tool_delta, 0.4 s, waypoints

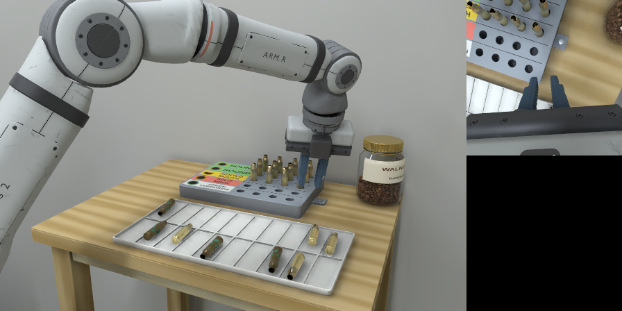R 143 278 765, -6 95 31, 100 8 -4, 19. Camera 355, 0 29 96, 100 0 0

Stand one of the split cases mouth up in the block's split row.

R441501487498448514500
